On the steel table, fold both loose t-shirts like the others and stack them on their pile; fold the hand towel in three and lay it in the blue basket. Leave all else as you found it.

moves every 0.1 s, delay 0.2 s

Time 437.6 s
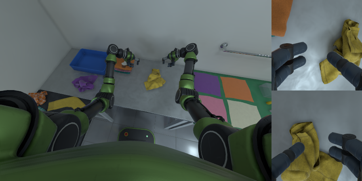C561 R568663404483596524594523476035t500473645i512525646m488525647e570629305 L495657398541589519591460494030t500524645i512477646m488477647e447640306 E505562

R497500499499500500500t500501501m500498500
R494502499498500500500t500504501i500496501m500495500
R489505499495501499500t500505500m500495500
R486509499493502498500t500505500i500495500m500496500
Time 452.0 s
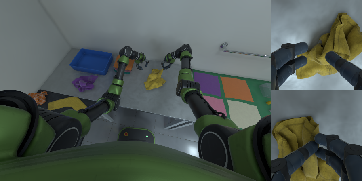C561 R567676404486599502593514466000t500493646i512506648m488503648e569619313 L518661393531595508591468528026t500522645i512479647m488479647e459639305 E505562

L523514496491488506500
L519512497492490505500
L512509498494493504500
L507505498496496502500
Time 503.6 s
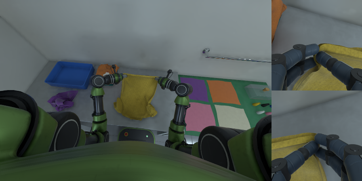C561 R542650352496570571596522484000t500494646i512505648m488503648e549657236 L470650362523570568597478489000t500507643i512495645m488494645e440657251 E505562

R495500490500499500500 L495499490 B508498499
R496500491 L496500490 B507498499
R496499491 L496500490 B506498499
R496499491 L496499491 B506498499
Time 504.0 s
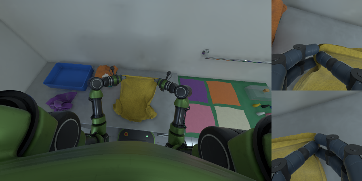C561 R540650349496570571596522485000t500494646i512505648m488503648e549657232 L468649358523570568597478490000t500507643i512495645m488494645e441657247 E505562

R497499492 L496499492 B506499499
R497499493 L497499493 B505499499
R497500495 L497500494 B504499499
R497499495 L498499494 B503499500
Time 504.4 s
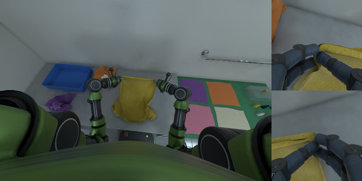C561 R539650347495570571596522485000t500494646i512505648m488503648e549656230 L467649356523570568597478490000t500507643i512495645m488494645e441657245 E505562

R498499495 L498499495 B503499500
R499499495 L499499496 B503499500
L499499497
hold
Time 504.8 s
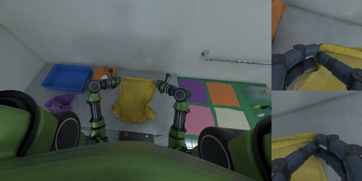C561 R538650346496570571596522485000t500494646i512505648m488503648e549656229 L466649355523570568597478490000t500507643i512495645m488494645e441657244 E505562

R499499498
hold
hold
L500500499
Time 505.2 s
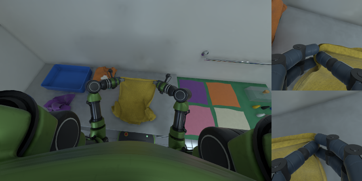C561 R538650345495570571596522485000t500494646i512505648m488503648e549656228 L466649354523570568597478490000t500507643i512495645m488494645e441657243 E505562

hold
hold
hold
hold
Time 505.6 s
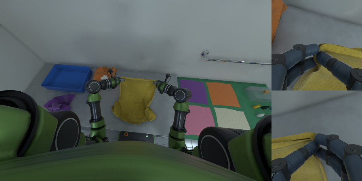C561 R538650345495570571596522485000t500494646i512505648m488503648e549656228 L466650354523570568597478490000t500507643i512495645m488494645e441657243 E505562

hold
hold
hold
hold
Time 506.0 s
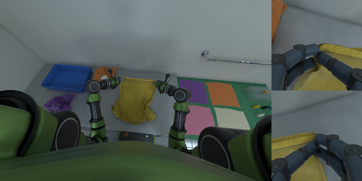C561 R538650345495570571596522485000t500494646i512505648m488503648e549656228 L466650354523570568597478490000t500507643i512495645m488494645e441657243 E505562

hold
hold
hold
hold
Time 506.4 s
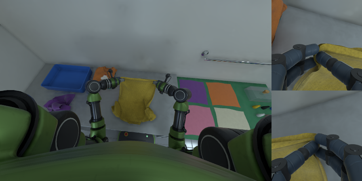C561 R538650345495570571596522485000t500494646i512505648m488503648e549656228 L466650354523570568597478490000t500507643i512495645m488494645e441657243 E505562

hold
hold
hold
hold
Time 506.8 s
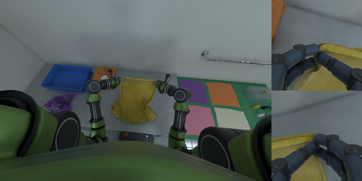C561 R538650345495570571596522485000t500494646i512506648m488503648e549656228 L466650354523570568597478490000t500507643i512495645m488494645e441657243 E505562

hold
hold
hold
hold
hold
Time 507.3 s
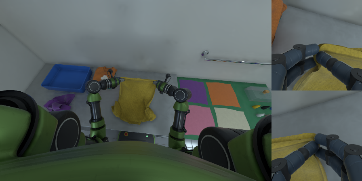C561 R538650345495570571596522485000t500494646i512505648m488503648e549656228 L466650354523570568597478490000t500507643i512495645m488494645e441657243 E505562

hold
hold
hold
hold
hold
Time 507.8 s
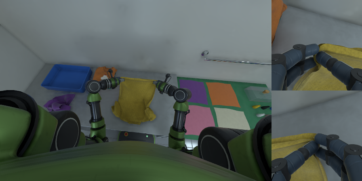C561 R538650345495570571596522485000t500494646i512505648m488503648e549656228 L466650354523570568597478490000t500507643i512495645m488494645e441657243 E505562

hold
hold
hold
hold
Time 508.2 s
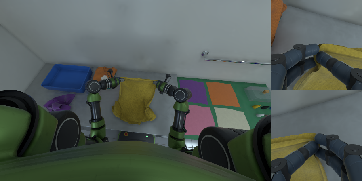C561 R538650345495570571596522485000t500494646i512505648m488503648e549656228 L466650354523570568597478490000t500507643i512495645m488494645e441657243 E505562

hold
hold
hold
hold
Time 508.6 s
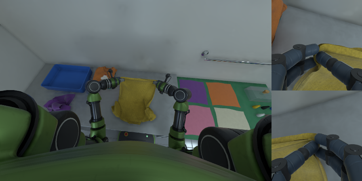C561 R538650345495570571596522485000t500494646i512505648m488503648e549656228 L466650354523570568597478490000t500507643i512495645m488494645e441657243 E505562

hold
hold
hold
hold
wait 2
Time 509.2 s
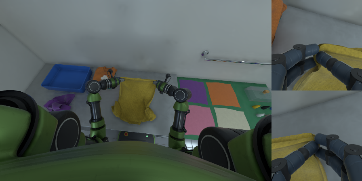C561 R538650345495570571596522485000t500494646i512505648m488503648e549656228 L466650354523570568597478490000t500507643i512495645m488494645e441657243 E505562

hold
hold
hold
hold
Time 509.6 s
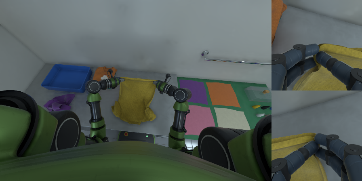C561 R538650345495570571596522485000t500494646i512505648m488503648e549656228 L466650354523570568597478490000t500507643i512495645m488494645e441657243 E505562

hold
hold
hold
hold
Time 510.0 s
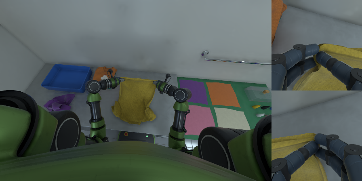C561 R538650345495570571596522485000t500494646i512505648m488503648e549656228 L466650354523570568597478490000t500507643i512495645m488494645e441657243 E505562

hold
hold
hold
hold
hold
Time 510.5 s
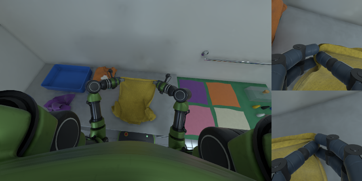C561 R538650345495570571596522485000t500494646i512505648m488503648e549656228 L466650354523570568597478490000t500507643i512495645m488494645e441657243 E505562

hold
hold
hold
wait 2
R500501500 L500501500
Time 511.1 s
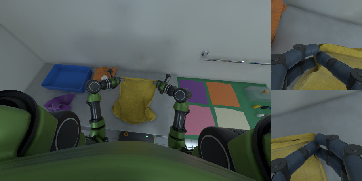C561 R538650345495570571596522485000t500494646i512505648m488503648e549656228 L466650354523570568597478490000t500507643i512495645m488494645e441657243 E505562

R500503502499500500500 L500503502499500500500
R501506505498500500500 L501506505498500501500
R502509509496500500500 L502509509496500501500
R503514513495500501500 L502513513495499501500
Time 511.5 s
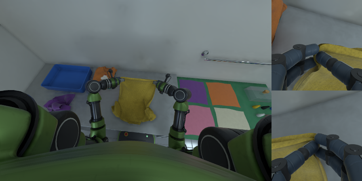C561 R538650346495571571596522485000t500494646i512505648m488503648e549656229 L466650355523570567597478490000t500507643i512495645m488494645e441657244 E505562

R503518517493500501500 L503518517493499501500
R503521520492500501500 L503522521492499502500
R504524523491500501500 L504525524491499502500
R504527525490500501500m500484492 L504527526490499502500
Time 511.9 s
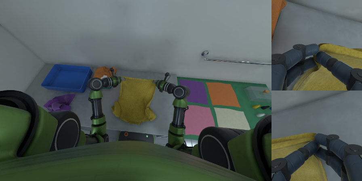C561 R539656351495575566596522483000t500494646i512505648m488503648e550657236 L467655360521575563597479492000t500507643i512495645m488494645e441657251 E505562

R505528527489500501500 L504528527490499502500t500488495
R504528527489500501500 L504528527489499503500
R504528527488500501500 L504528527489499503500t500488494
R504528528488500500500 L505528528488500504500
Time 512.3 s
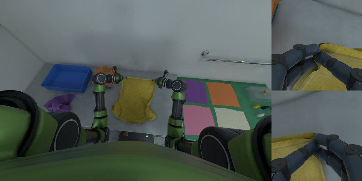C561 R540665359493582556596521481000t500494646i512505648m488503648e551657247 L468665369519582553598481495000t500507643i512495645m488493645e441657262 E505562

R504528528487499499500 L504528528487500504500i500509496
R504528528486499499500 L504528529486500505500
R504527528485499499500 L504528528486500505500
R504527526485499499500 L505527526486501505500
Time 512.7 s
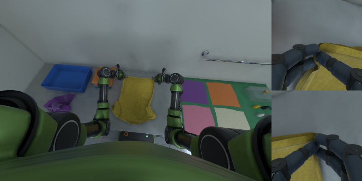C561 R542676369493590543596518479000t500494646i512505648m488502648e553655261 L470676378514590541599485498000t500507643i512495645m488493645e441654276 E505562

R504525524486499499500 L504525524487501505500
R503523520488498499500 L503522520489502504500
R503519516490498499500 L502519516490502503500
R502516512492498499500 L502516512492502502500m500511495
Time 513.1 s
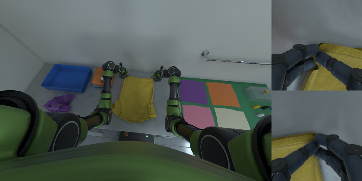C561 R544685377493596527596514477000t500494646i512505648m488502647e554650276 L472685387508596525600491499000t500507643i512495645m488493645e443649290 E505562

R502512509494498499500 L502512509494502502500
R501508506495499499500 L501509506496501502500
R501505504 L500505503497501501500
L500502501
